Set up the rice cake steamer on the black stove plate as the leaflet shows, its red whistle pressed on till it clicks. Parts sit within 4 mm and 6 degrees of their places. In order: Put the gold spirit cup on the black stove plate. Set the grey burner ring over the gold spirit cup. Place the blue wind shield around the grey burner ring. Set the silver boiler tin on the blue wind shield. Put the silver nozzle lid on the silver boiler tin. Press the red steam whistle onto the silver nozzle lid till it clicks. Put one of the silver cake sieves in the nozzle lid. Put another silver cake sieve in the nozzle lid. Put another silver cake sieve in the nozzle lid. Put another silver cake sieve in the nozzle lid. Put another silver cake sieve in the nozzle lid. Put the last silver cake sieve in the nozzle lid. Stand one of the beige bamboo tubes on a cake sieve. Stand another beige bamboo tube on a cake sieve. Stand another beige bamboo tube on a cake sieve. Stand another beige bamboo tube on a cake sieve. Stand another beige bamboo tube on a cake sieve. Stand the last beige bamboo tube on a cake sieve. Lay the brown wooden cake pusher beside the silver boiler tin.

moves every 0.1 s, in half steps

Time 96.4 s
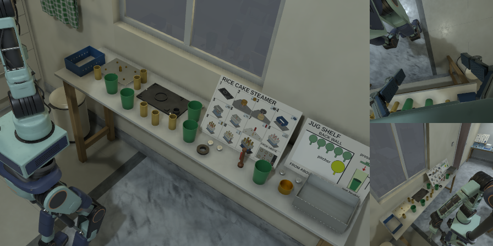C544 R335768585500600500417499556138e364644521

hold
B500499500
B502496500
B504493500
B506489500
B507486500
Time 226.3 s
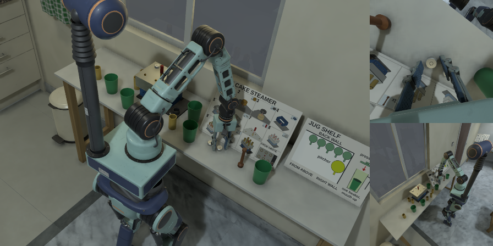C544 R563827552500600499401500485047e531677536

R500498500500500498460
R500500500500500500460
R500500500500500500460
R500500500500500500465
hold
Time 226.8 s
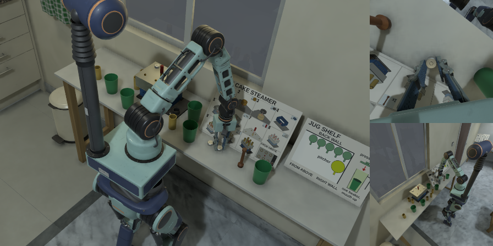C544 R563827552500600499401500485028e531677536

hold
hold
hold
R500476500
R497450503
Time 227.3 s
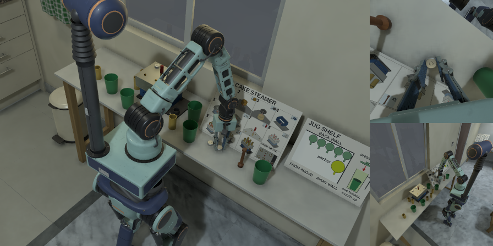C544 R563825552500600499401500485027e530675536

R487430511
R475420525
R461420538
R450426549
R442436557e427466504
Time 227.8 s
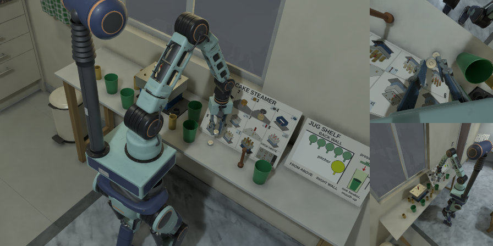C544 R556807558500600500401500485027e514662532

R439444561
R434450566
R433456567
R431462569
R430466571
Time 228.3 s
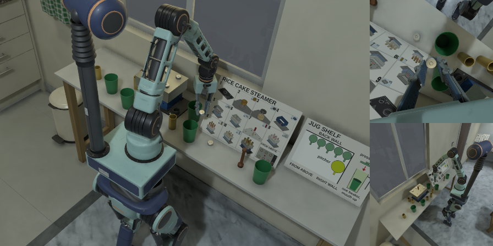C544 R537791578500600499401500485027e498657533

R430470571
R428470572
R428474572
R427478574
R428480572
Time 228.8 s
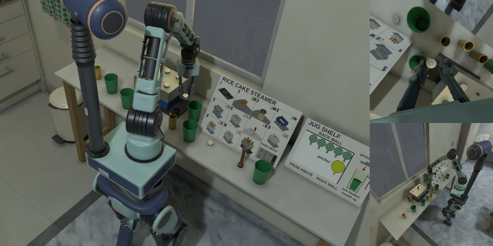C544 R517784597500600499401500485027e489657537

R426482572
R426484572
R428486572e465520532
R427490574
R430494571
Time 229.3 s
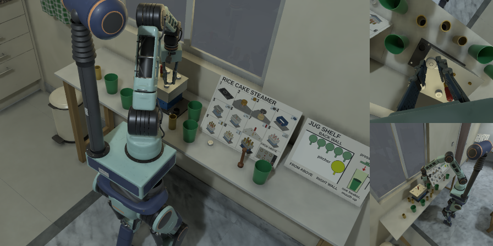C544 R497779617500600499401500485027e480662546

R439498561502500499500
R454502544
R475502525502500500500
R494502509
hold
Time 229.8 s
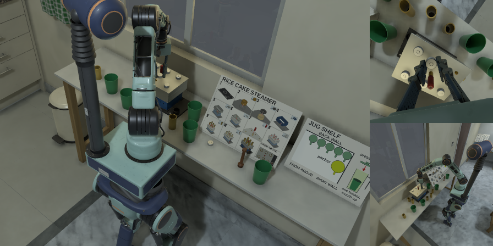C544 R487780627500600500401500485027e476667551

hold
R484512513
R471524526
R471532524
R481530516
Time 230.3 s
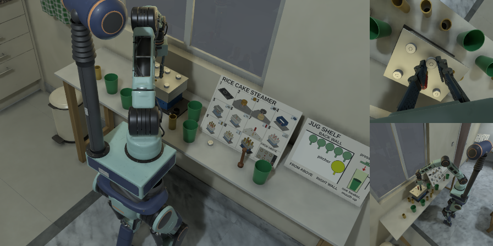C544 R482784631500600499401500485027e474670555

R492524506
R497518503
R500514500
R500512498
R500508500
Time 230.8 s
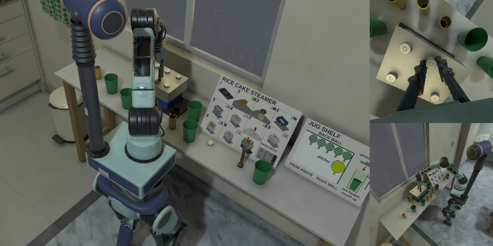C544 R481789632500600500401500485027e474673557

R500504500500500500500
hold
hold
R500500498500500500516
hold
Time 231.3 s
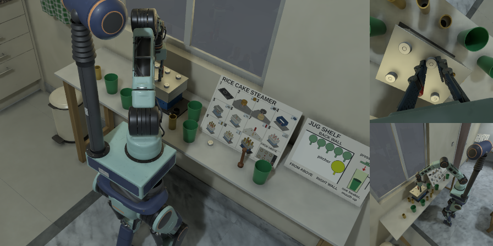C544 R482789632500600500401500485028e474673558

hold
hold
R500496500
R500476500
R500454500
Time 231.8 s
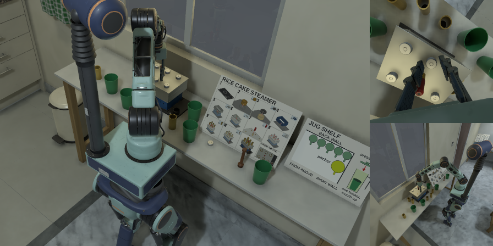C544 R482788632500600500401500485043e474672557

R500434500
R500428500
R505440495
R516462486500500500504
R533484467498502500500
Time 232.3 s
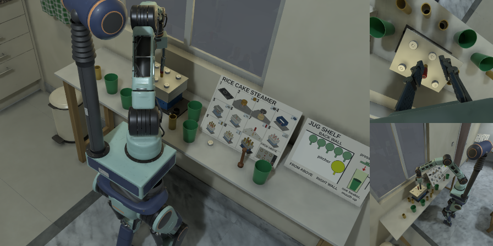C544 R483772630500600501401500485046e475666550

R550498451
R562512437500502500500
R567518431500504500500
R571522425
R572524428500502502500
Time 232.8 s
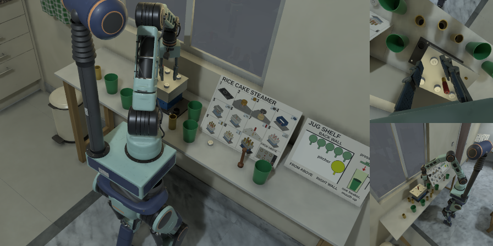C544 R499775613500600501401500487047e481658541

R572526428500504500500
R570526429498504500500e518488480
R568528429498502500500
R570530429498502500500
R572532430
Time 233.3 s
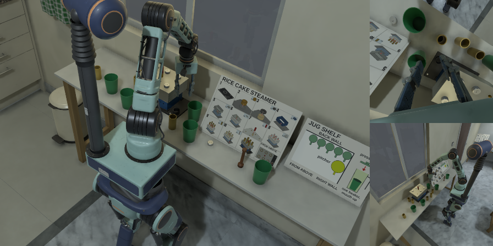C544 R519782594500600500401500490047e488655534

R570532429500504500500
R568534429
R570536429
R569538433498502500500
R567542431498504500500
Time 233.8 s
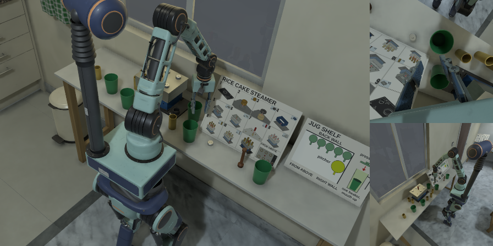C544 R538792575499600500400499492047e499656532

R564544434500504498500
R559548439
R547548454
R533544469498502500500
R516526486
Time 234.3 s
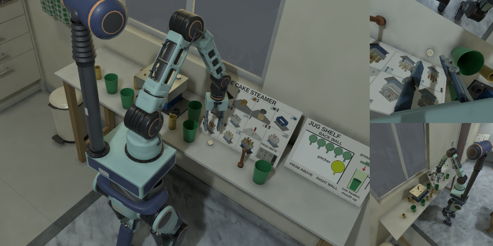C544 R552805560499600500400499495047e512662533

R503508495
hold
hold
R501530502
R501560502
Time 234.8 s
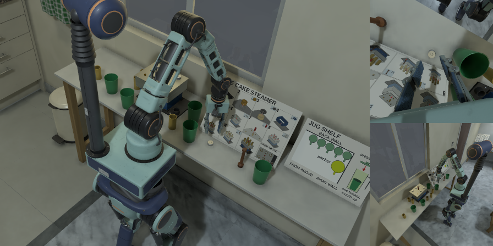C544 R553808560500600500400500495047e514663535

R500576502
R500574502502500499500
R498564500
R500546502
R500524502
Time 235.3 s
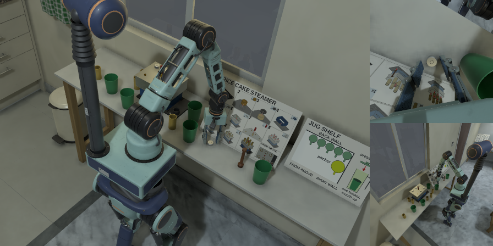C544 R553826560500600500400500495047e524675542

hold
hold
R500500498500500500460
R500500500500500500460
R500500500500500500460
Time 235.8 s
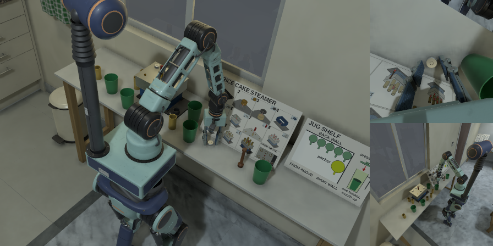C544 R552827560500600501400500495038e524676542

R500500500500500500462
hold
hold
hold
hold
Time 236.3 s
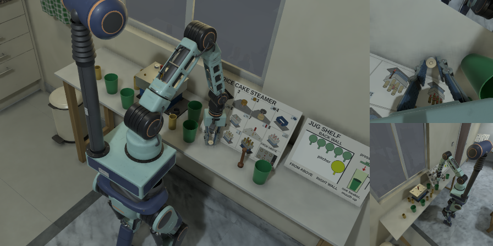C544 R552827560500600501400500495028e524676542

R500474500e480482499
R500446500e462462488
R497420503e449448474
R492406508498502500500e440442468
R479402519498506500500e429444469
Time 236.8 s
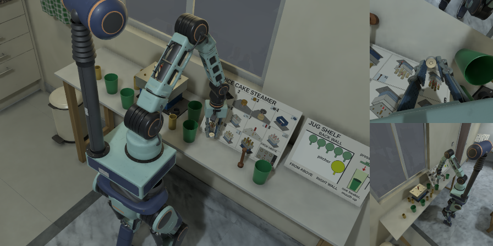C544 R552811561501600501400501496028e514665537

R464406534498510501500e425452477
R450416549500514502500
R439428559500518500500
R432442565498520500500
R428450572498520500500
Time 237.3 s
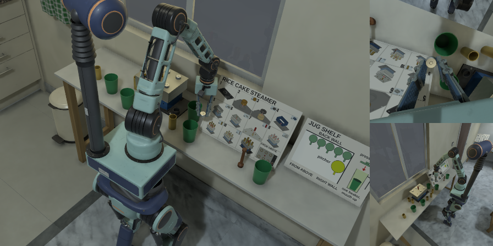C544 R538790574501600500400501510028e495655532

R425462574500520502500
R425468574501522502500
R422474577502522500500
R422478577500522500500
R422484577500522500500
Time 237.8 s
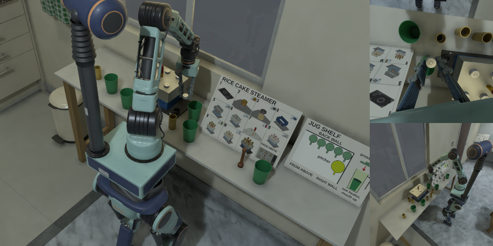C544 R517781595501600500404501530028e484655535

R422486577502522500500
R420488579502524500500e459520533
R420492579502524500500
R419496580502522500500
R422498579502522500500
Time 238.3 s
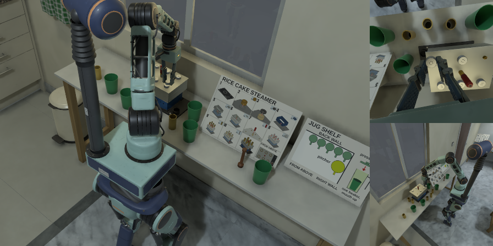C544 R496778616501600500413501549028e473661545

R420500579502524500500
R420502579502524500500
R422506579502522500500
R425508574502520500500
R437512562502518500500
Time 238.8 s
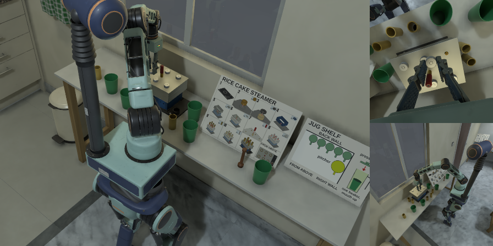C544 R474779637501600499426501567028e464674557

R451514547502514500500
R475510527501508502500
R491504510
hold
hold
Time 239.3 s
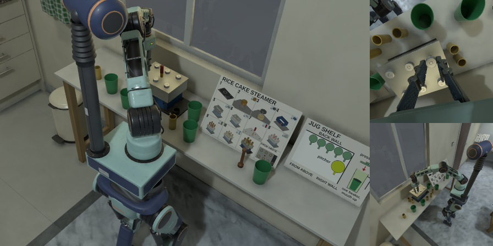C544 R467781644500600500430500572028e461680562

R500518498
R500536498
R500536498
R500524498
R500516498
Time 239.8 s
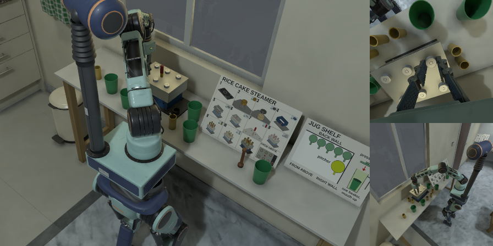C544 R467788643500600500430500572028e461682563

R500514500
hold
hold
R502502500500500500515
hold
